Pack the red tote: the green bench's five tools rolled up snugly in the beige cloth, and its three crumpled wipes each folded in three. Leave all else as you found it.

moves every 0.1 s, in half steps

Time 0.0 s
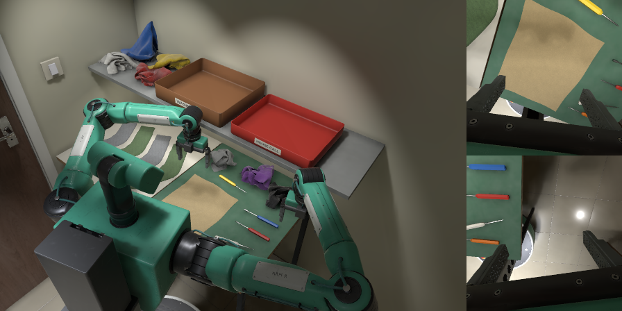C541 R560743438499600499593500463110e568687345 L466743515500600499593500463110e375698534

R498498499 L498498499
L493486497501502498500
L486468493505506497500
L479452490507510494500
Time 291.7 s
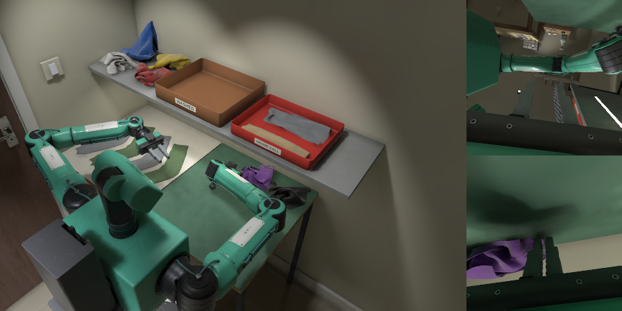C541 R515795557554561559426500567006e539743449 L436743519566521428574501568029e315727521

hold
R501498498
hold
hold
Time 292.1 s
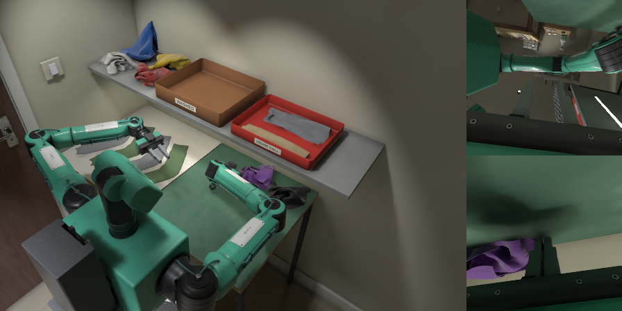C541 R515795557554560559426500567002e539743449 L436743519566521428574501568029e315727521

hold
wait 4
R491488490498500500500
R481480482
R474476475
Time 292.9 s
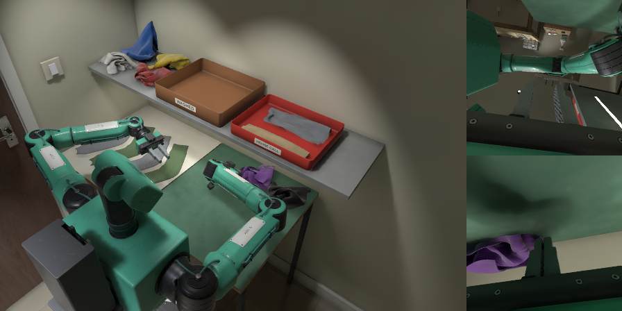C541 R512793554553561559426500567002e539742449 L436743519566521428574501568029e315727521

R471476472499500502500
R470476468497496503500
R467476465497492503500
R467474463497490503500e513480493
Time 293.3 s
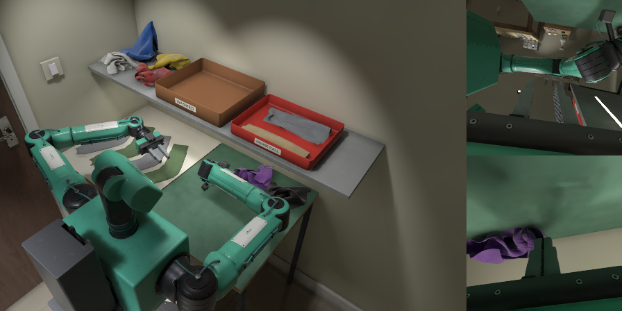C541 R505788547550563560423500564002e541740447 L436743519566521428574501568029e315727521

R466474461497490503500
R466476461497490503500
R468478460497490503500
R472480459496490501500
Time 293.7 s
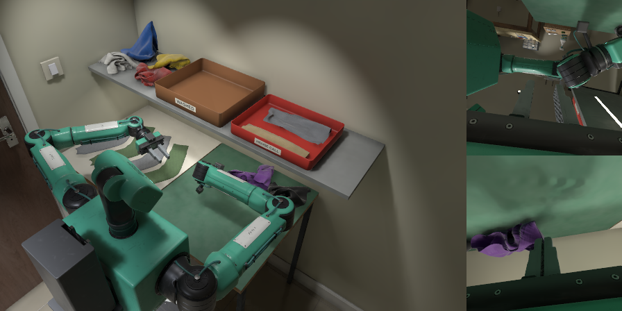C541 R498783539544565562418500558002e545736445 L436743519566521428574501568029e315727521

R474484461498492500500
R478486466499492502500
R481488470499494502500
R490492482
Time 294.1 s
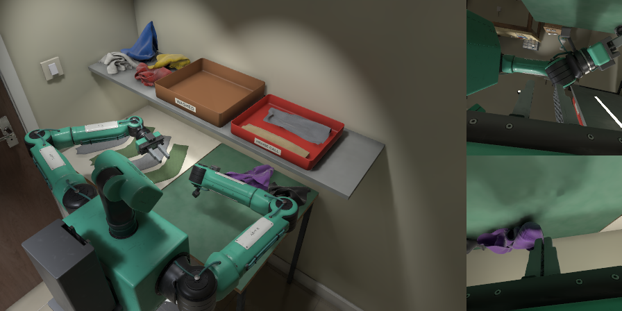C541 R493780532540566563416500554002e547735443 L436743519566521428574501568029e315727521

hold
hold
R501498498500498500500
hold
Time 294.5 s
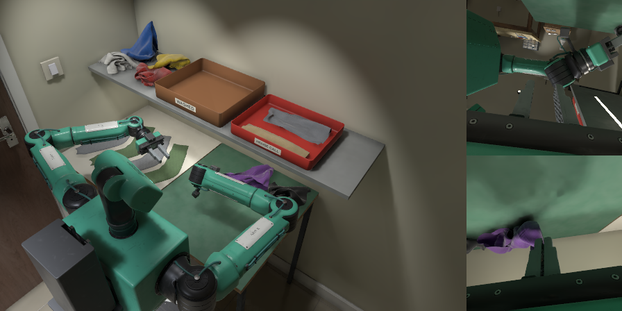C541 R494780532540567563415500553002e547735443 L436743519566521428574501568029e315727521

R501498496500500500500
R498498492
R488494476496494501500
R482490457495490503500
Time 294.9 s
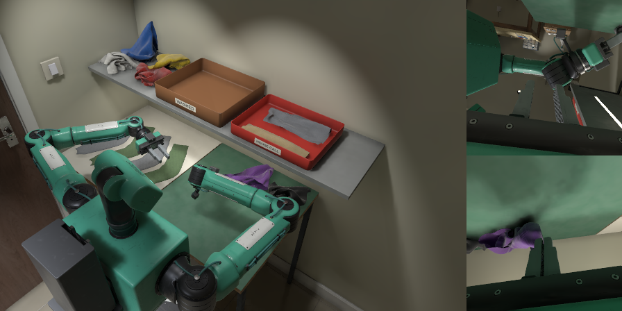C541 R492780529538568563414500551002e548735442 L436743519566521428574501568029e315727521

R479488445495488503500e517490484
R478488443495486503500e520486481
R476486442493484504500
R476484442491484504500
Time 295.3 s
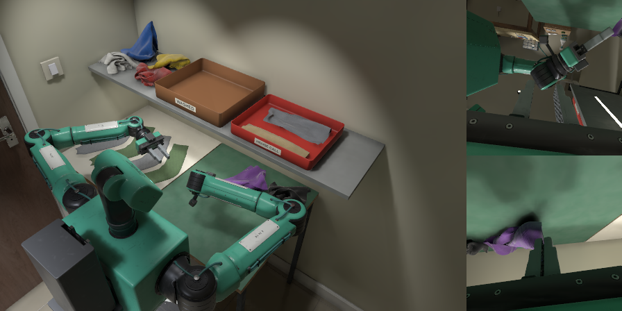C541 R487777517529572563409500541002e553732438 L436743519566521428574501568029e315727521

R478480443491484504500
R479478445491482504500
R481478447490480502500
R484476450490478502500
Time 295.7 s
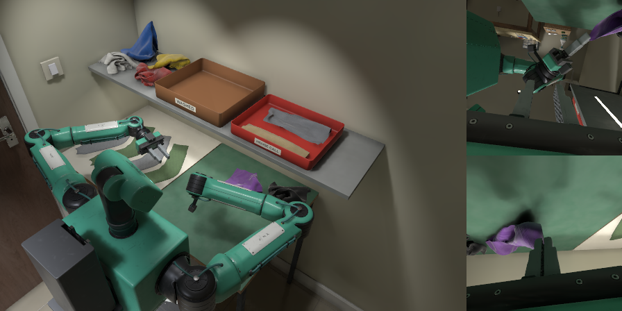C541 R483772505518577561404500528002e557730433 L436743519566521428574501568029e315727521

R487472452490474502500e522476472 Le502500501
R489470451488470501500
R491468451488470501500
R493464452488470501500
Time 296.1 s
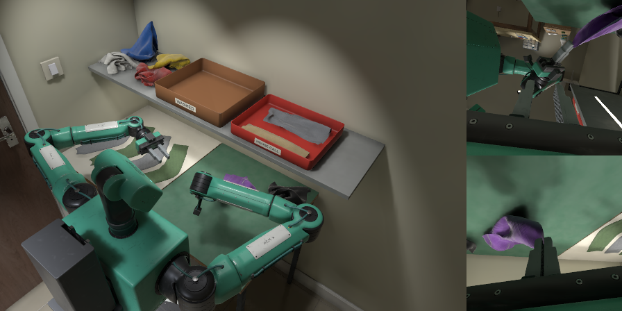C541 R480766495504582557400501506002e562724426 L436743519566521428574501568029e315727521

R496460456486468501500
R495458460486466501500
R495454468488468501500
R494450475487468499500
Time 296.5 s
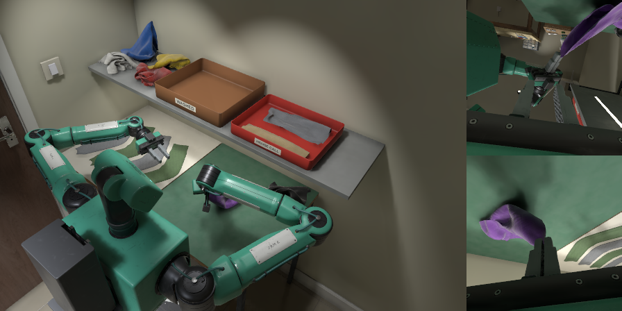C541 R479756487491587548402500482002e566719419 L436743519566521428574501568029e315727521

R493442479487466497500
R493436481489466496500
R494428483489468496500e495458495
R494424483488468495500e490458502
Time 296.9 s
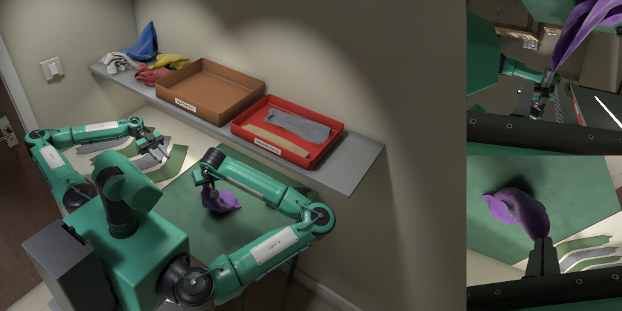C541 R478742484483592536409500457002e566711417 L436743519566521428574501568029e315727521

R494420485490468494500e487464507
R495418489490468494500
R498420490491470496500
R498424492491472496500
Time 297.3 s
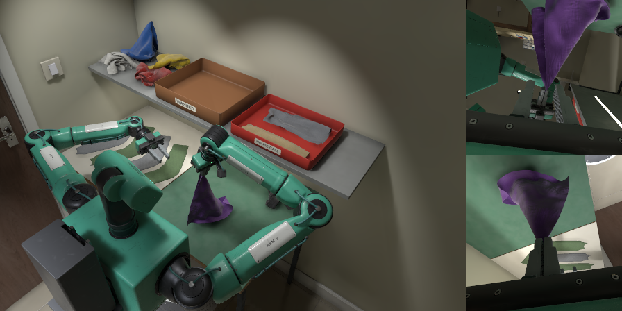C541 R477724482480595525422500437002e563703419 L436743519566521428574501568029e315727521

R501428494493478496500
R501428496497486495500
R501430498497488495500
R501434498497488495500
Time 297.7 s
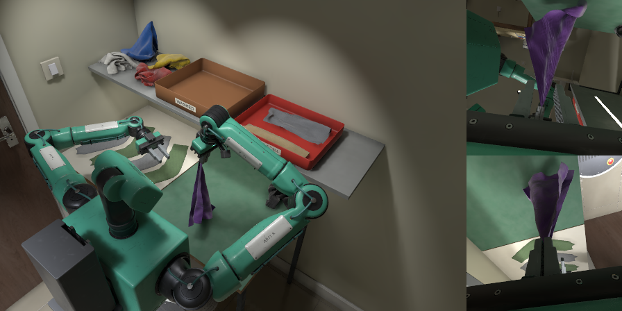C541 R477709482481596519430500428002e558695422 L436743519566521428574501568029e315727521

R504438499497488497500
R504440501497490497500e479452497
R504440501497490497500e476438487
R502444500497490497500e475440483
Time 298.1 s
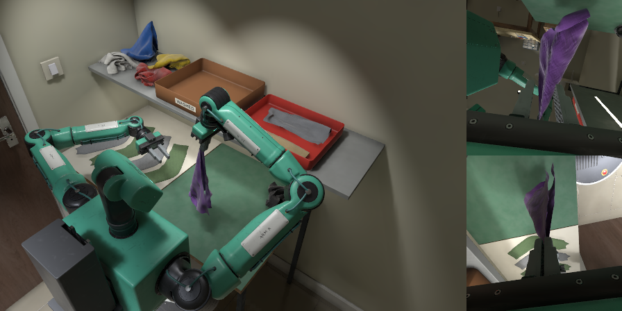C541 R478696483482597514436500423002e553684421 L436743519566521428574501568029e315727521

R502448501497492497500e474450488
R503456503499494496500e477466497 L501498498
R502476501500496498500e488486503
R501492498
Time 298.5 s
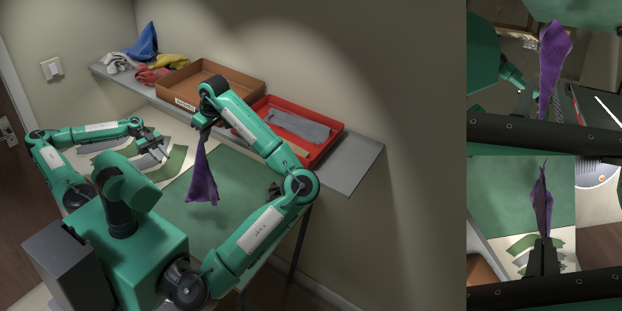C541 R479689484483598512439500421002e549676420 L436743519566521428574501568029e315727521

hold
hold
hold
hold
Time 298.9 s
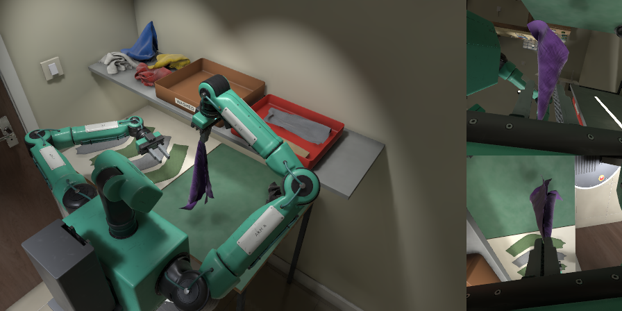C541 R479689484483598512439500421002e549676420 L436743519566521428574501568029e315727521

hold
hold
hold
hold
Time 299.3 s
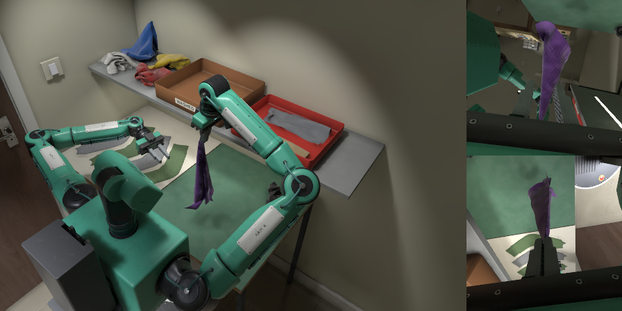C541 R479689484483598512439500421002e549676420 L436743519566521428574501568029e315727521

hold
hold
hold
hold
